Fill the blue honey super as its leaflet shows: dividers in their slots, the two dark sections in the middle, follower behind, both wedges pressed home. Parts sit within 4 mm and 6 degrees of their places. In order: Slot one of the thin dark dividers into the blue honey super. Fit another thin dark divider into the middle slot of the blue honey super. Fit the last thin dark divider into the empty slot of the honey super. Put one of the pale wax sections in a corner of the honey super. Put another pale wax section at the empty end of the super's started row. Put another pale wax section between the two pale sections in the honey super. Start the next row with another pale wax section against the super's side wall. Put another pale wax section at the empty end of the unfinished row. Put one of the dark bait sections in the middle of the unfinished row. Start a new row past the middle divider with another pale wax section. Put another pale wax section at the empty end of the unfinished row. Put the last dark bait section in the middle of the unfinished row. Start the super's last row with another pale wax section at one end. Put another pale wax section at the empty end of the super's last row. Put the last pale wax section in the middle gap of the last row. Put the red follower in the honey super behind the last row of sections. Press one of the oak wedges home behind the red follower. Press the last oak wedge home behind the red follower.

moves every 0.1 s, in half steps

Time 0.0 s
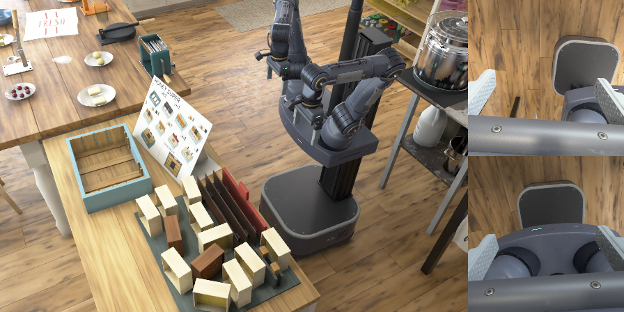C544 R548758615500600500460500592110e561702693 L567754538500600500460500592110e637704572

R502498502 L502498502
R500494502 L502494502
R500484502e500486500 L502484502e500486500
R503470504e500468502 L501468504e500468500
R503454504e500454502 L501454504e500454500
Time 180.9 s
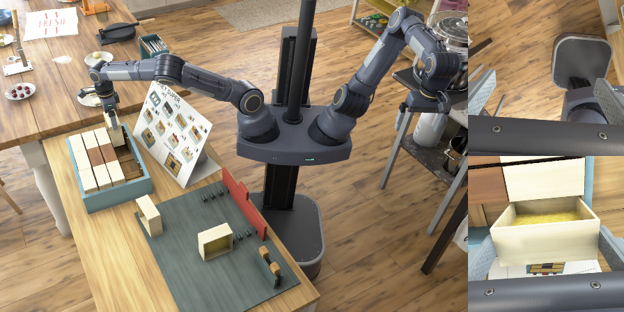C544 R381788596500600500459500591107e449707566 L646722508500600500400500504110e646673585

hold
hold
R500512502
R498530502
R496546503
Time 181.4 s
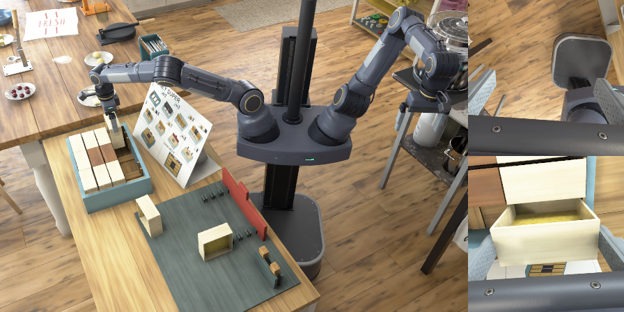C544 R380793596500600500459500591107e449708566 L646722508500600500400500504110e646673585

R498552502
R500558502
R503560504
R501550504
R502538502500500500510
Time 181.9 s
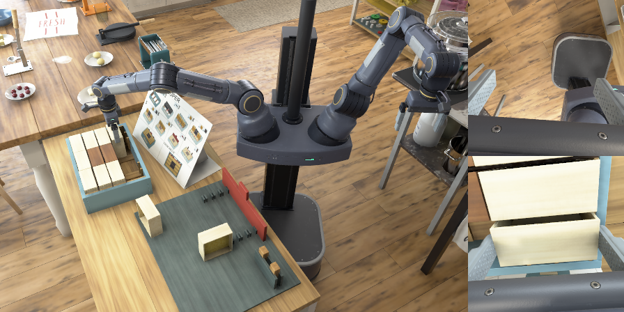C544 R380807596500600500459500591107e445715565 L646722508500600500400500504110e646673585

R502518500
hold
hold
hold
hold
R500464502e509488496
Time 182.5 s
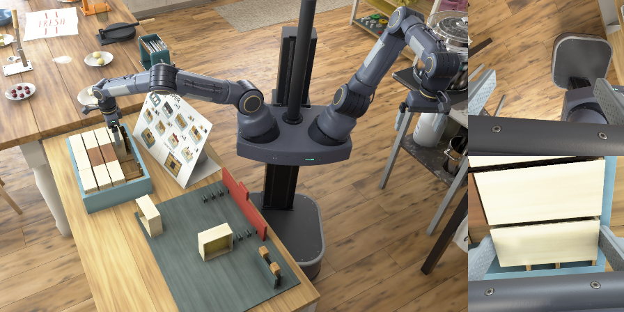C544 R380808596500600500459500591110e444717565 L646722508500600500400500504110e646673585

R506434497500498500500e519468494
R528432473500490502500e537446481
R553456444500480502500e553434468
R569478424500472500500e562436462
R576490417500468500500
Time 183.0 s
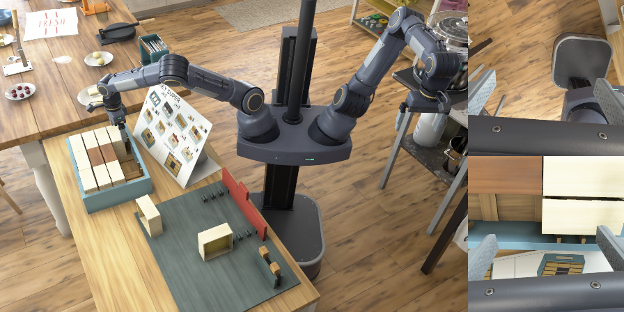C544 R390796584499600500445499584110e454704560 L646723508500600500400500504110e646673585

R581498412500468500500
R581500412500468502500
R581500412500468502500
R581500412500468500500
R578498415500468500500e558468485
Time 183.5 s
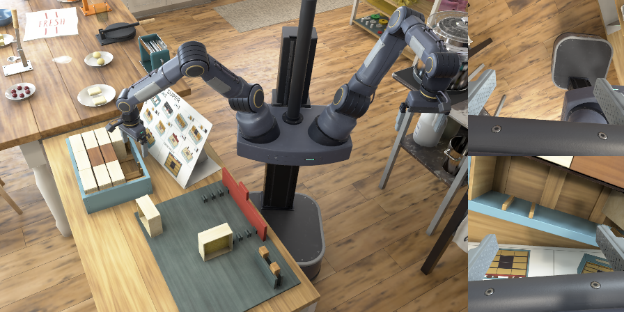C544 R411797561498600500424498565110e471690555 L646723508500600500400500504110e646673585

R578500415500468500500e558472485
R578500415500468502500
R581500412500468502500
R581498410500468500500
R578498413500468500500
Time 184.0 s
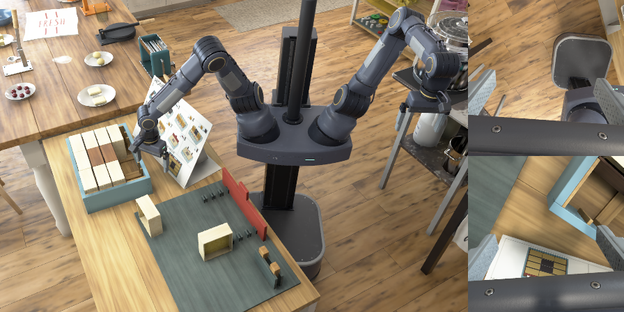C544 R430797538496600500409497541110e485683552 L646723508500600500400500504110e646673585

R578500415500468500500
R581500412500468500500
R580500412500468502500
R578500413500468502500e550502471
R580500412500466502500
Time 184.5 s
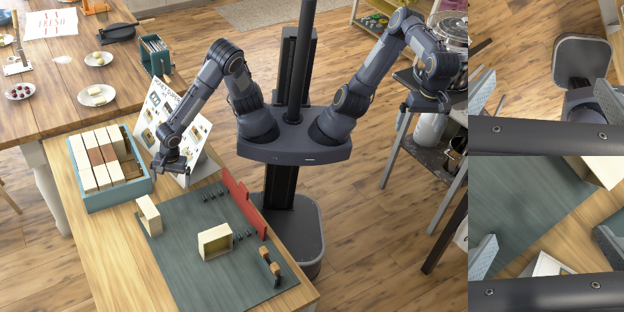C544 R450797515495600499401495513110e497682547 L646723508500600500400500504110e646673586

R580498412500468500500
R580498412500468500500
R578500413500468500500
R580500412500468500500
R578500415500468502500
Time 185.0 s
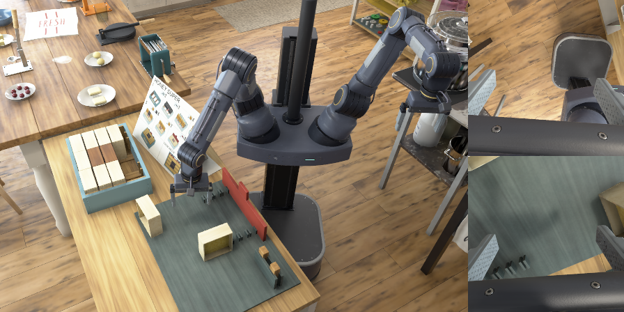C544 R470797492495600499401494485110e508685539 L646723508500600500400500504110e646673586

R580500412500468502500e546524465
R576500415500470500500e542528464
R574500417498470500500
R564502429498474500500
R544510451500482500500
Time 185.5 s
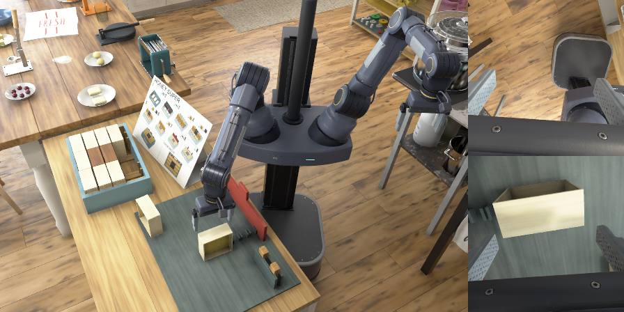C544 R488798471494600497408493460110e518692530 L646723508500600500400500504110e646673586

R524518473500490500500
R508516490
R502506498498498500500
hold
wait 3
R496498503
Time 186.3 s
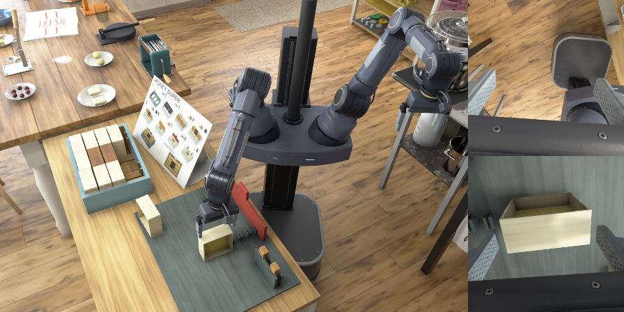C544 R490800468494600497410493457110e519695528 L646723508500600500400500504110e646673586

hold
hold
R498500502
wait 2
R500506502
R501514504
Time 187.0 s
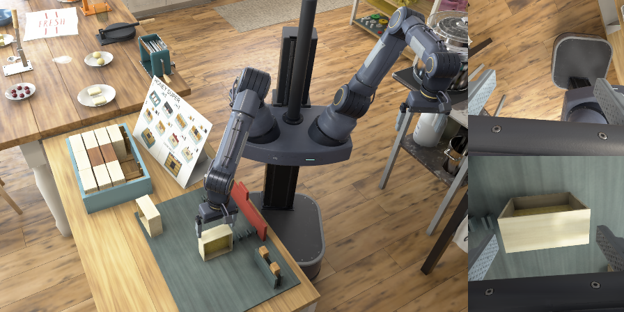C544 R490801468494600497410493457110e518695527 L646723508500600500400500504110e646673586

R501520504
R498518502
R496512501
R494504499500500498500
R494506499503500493500
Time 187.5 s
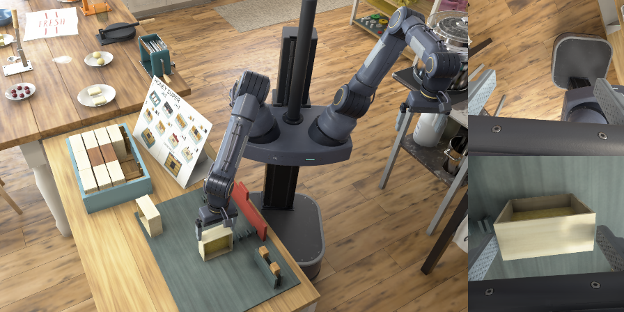C544 R489805468494600497410493457110e518697526 L646723508500600500400500504110e646673586

R496512501506500487500
R498516502
R500514502501500496500
R502508502
hold
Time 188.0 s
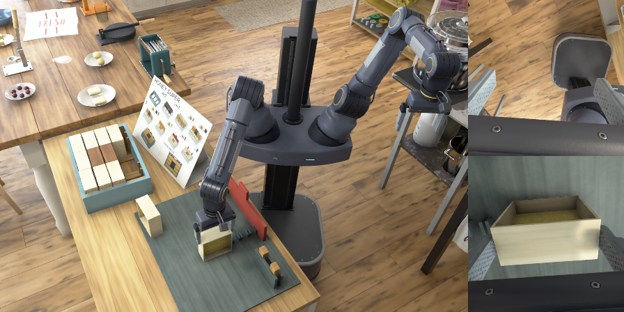C544 R489808468500600500410500457110e514699524 L646723508500600500400500504110e646673586

hold
R498498502500500500488
hold
hold
hold
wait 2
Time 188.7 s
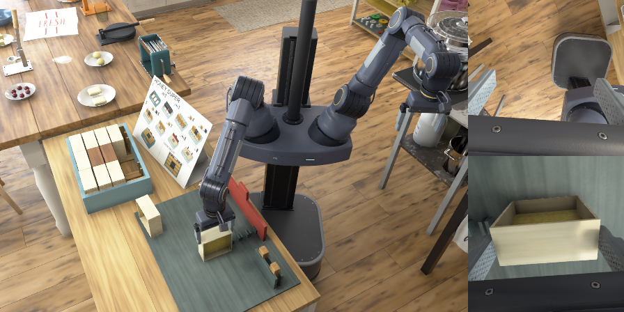C544 R489808468500600500410500457107e514699523 L646723508500600500400500504110e646673586

R500464502
R499428504
R493398507500504500500e507456539
R486390515500508500500e504454544
R472388525500514500500e495452550
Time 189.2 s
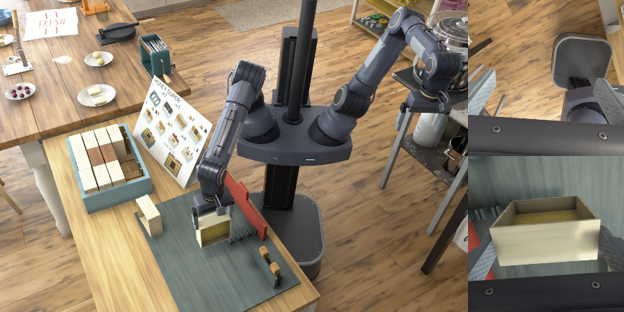C544 R487788470500600500408500460107e515691531 L646723508500600500400500504110e646673586

R456398539500522500500e485456554
R441418554500530500500e481462552
R431436566502536500500
R426456573502540500500
R422470573500542500500
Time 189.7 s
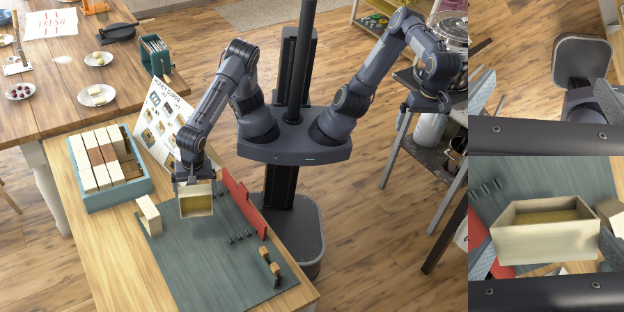C544 R471770485500600500401500489107e510681545 L646723508500600500400500504110e646673586

R422480573500540500500
R420484572500540500500
R420488572502540500500
R422492573502542500500e479494518
R422494573500542500500e480496514
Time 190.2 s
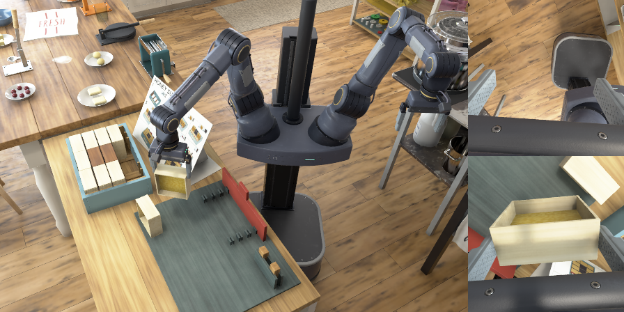C544 R451767503501600500403501525107e502677553 L646723508500600500400500504110e646673586

R422498573500540502500
R424504571500540502500
R422508573500542502500
R420512574500542500500
R422516573500540500500
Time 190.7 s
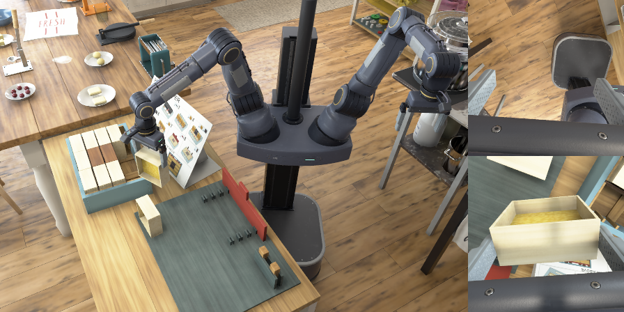C544 R433769520500600500417500555107e495678555 L646723508500600500400500504110e646673586

R424520571500540500500
R422522573500542502500
R422522573500542502500e455530476
R422522573500542500500e451536476
R429520566500538500500e448536483
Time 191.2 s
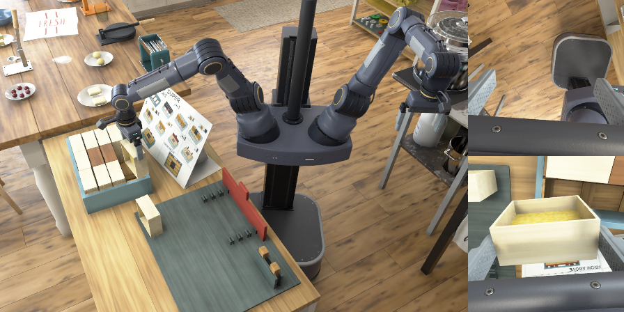C544 R412775540501600500445500584107e484685550 L646723508500600500400500504110e646673586

R434520563500534502500e449536489
R455524545500522502500e462528491
R478526524500512500500e476520490
R492518510
hold
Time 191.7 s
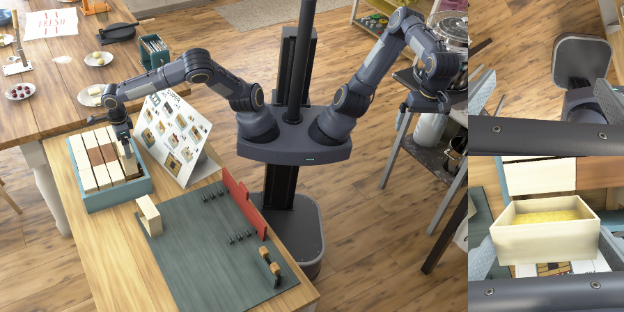C544 R403781548501600500458500591107e475691548 L646723508500600500400500504110e646673585

R500498502498500502500
hold
hold
R502498502
hold
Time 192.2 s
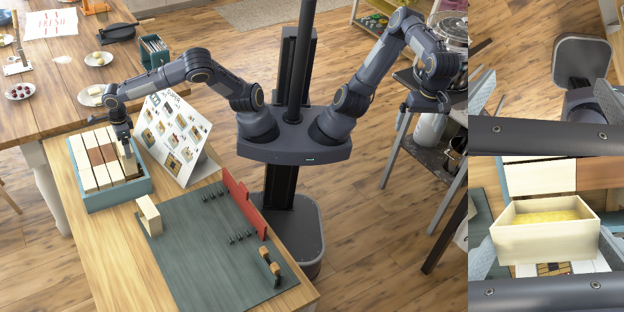C544 R403781547500600500458500591107e475691548 L646723508500600500400500504110e646673585

R502500502
R501506504
R500510502
R502512502
R502510502
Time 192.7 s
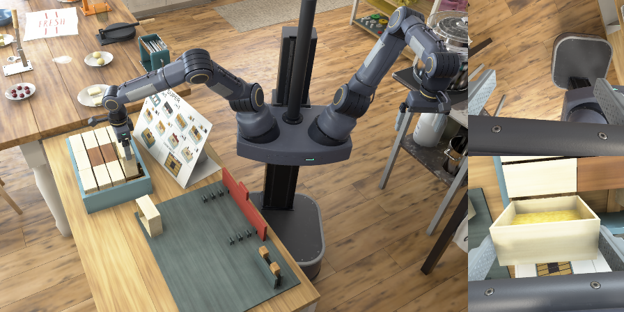C544 R403783547500600500458500591107e475692548 L646723508500600500400500504110e646673585

R502510502
R500510502
R500510502
R500510502
R502510502
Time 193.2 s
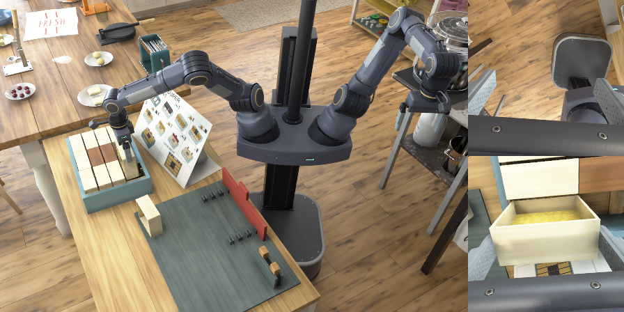C544 R403786547500600500458500591107e474693547 L646723508500600500400500504110e646673586

R502510502
R500510502
R500508502
hold
hold
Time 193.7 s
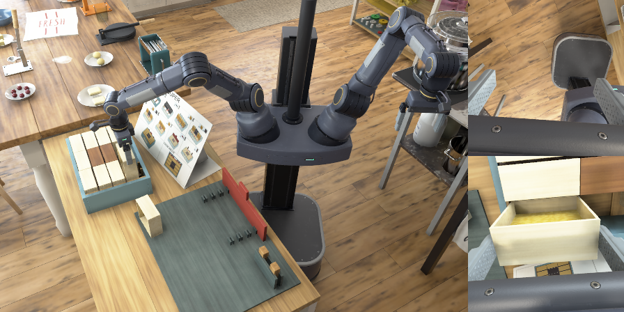C544 R403788547500600500458500591107e473694546 L646723508500600500400500504110e646673586

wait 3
R502498502
hold
hold
R502514500
R500530498
R500546498
R500554500
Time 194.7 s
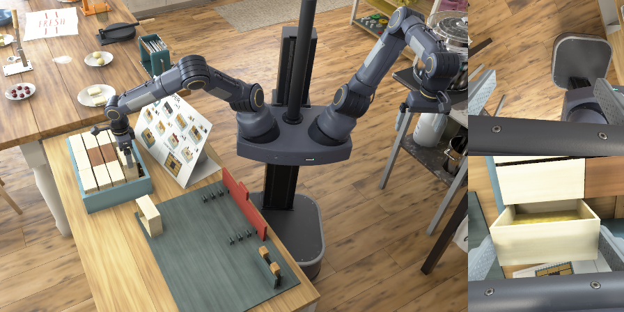C544 R403794547500600500458500591107e471696545 L646723508500600500400500504110e646673585

R502560502
R500560502e482534481
R500548500
R502538500500500500510
R502518502
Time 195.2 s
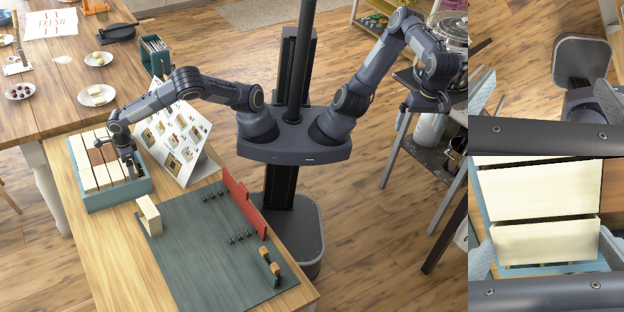C544 R403808546500600500458500591107e467704541 L646723508500600500400500504110e646673586

hold
hold
hold
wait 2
R500466502
R503436495
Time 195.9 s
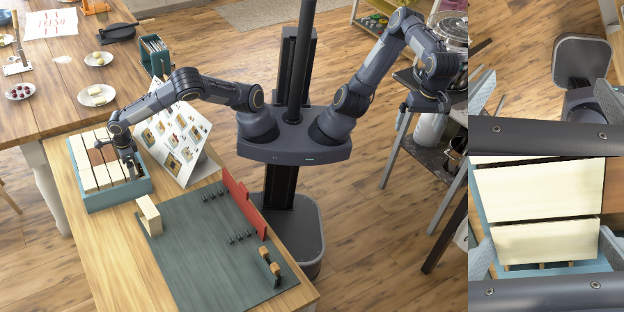C544 R403807547500600500458500591110e467703542 L646723508500600500400500504110e646673586

R519432468500498502500
R536456439502496502500
R549478412504494501500
R551494403504494501500e551502458
R556500396504492501500e553510454
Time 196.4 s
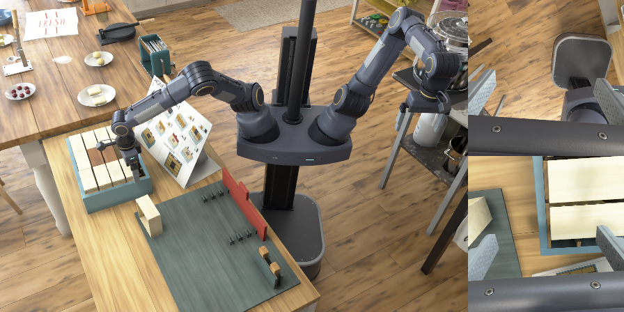C544 R411797530499600502455497589110e479697537 L646723508500600500400500504110e646673585

R557502398502492502500e551512456
R557502400502494502500
R555500400502494502500
R552502405502494502500
R544504419502494502500
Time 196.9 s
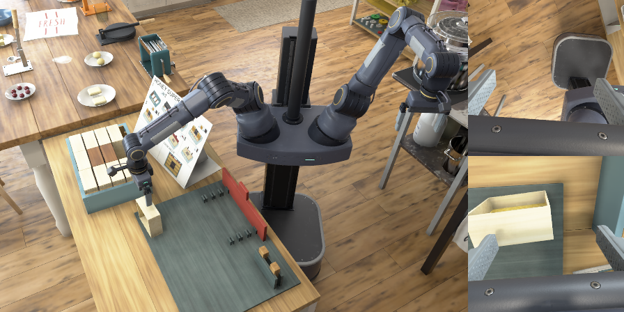C544 R425797504497600505450494586110e490701527 L646723508500600500400500504110e646673586

R531512446
R519518468
R506516489500498500500
hold
hold
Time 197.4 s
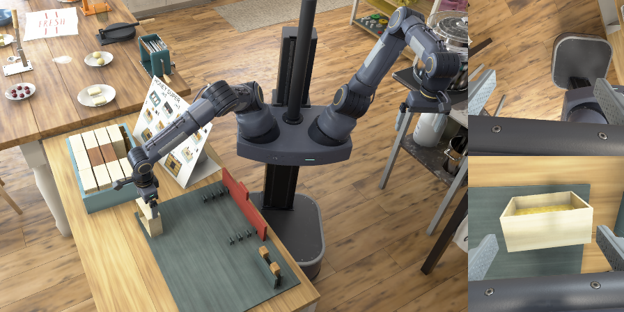C544 R429801496496600506448493585110e493705523 L646723508500600500400500504110e646673586

hold
hold
R501506504
R499514504
R498518502
R500516502
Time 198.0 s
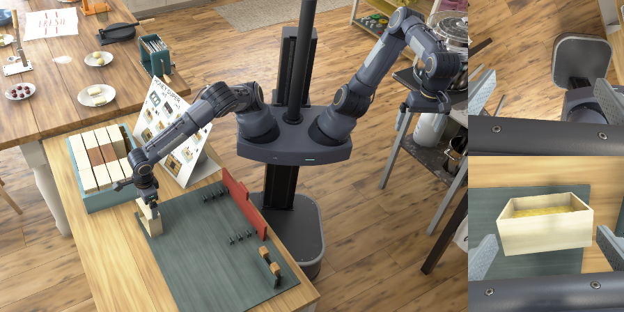C544 R429803496496600506448493585110e492706523 L646723508500600500400500504110e646673586

R501510504
R497506507
R497506507493500495500
R499510504488500492500
R501506504489500494500
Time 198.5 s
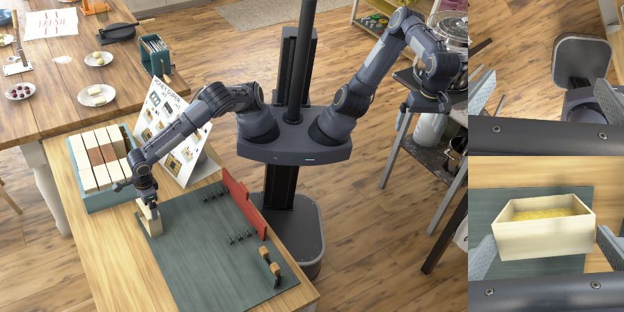C544 R428806497499600502447498585110e489706524 L646723508500600500400500504110e646673586

hold
hold
R500498500500500500488
hold
hold
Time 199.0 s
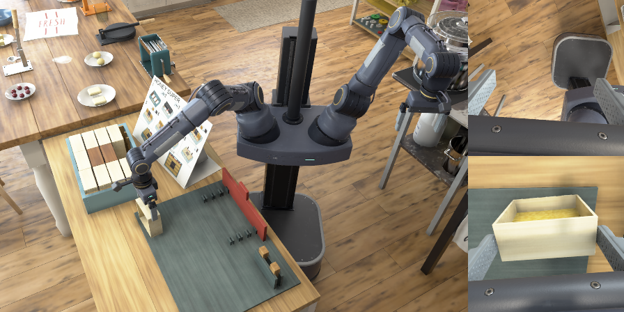C544 R428806497500600500447500585110e488705525 L646723508500600500400500504110e646673586

hold
hold
hold
hold
hold
R499468506e511490504
